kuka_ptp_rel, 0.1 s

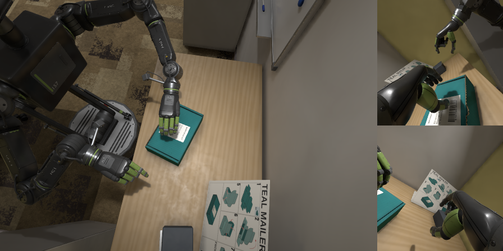R joints 45 41 -26 122 20 -77 39, 570 -230 972, 58 0 -82, 82 1 58, 39, tips 15 10 124, 15 84 125, 7 44 74, -10 40 66, -21 39 59. L joints 105 28 -116 79 -7 26 106, 575 -25 924, 14 -46 -87, -27 83 -48, 51, tips 15 -14 124, 21 -79 125, 4 -79 125, -12 -80 121, -28 -82 109. Torso joints 289. Base. Camera 747 -278 1689, -11 36 -93, 93 38 4

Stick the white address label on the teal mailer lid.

R: PTP_REL {A1 0.12, A2 -0.06, A3 -0.03, A4 0.28, A5 -0.01, A6 -0.38, A7 0.09}
R: GRIP(39.0)
L: PTP_REL {A1 -0.03, A2 0.06, A3 0.02, A4 -0.06, A5 -0.01, A6 0.10, A7 -0.05}
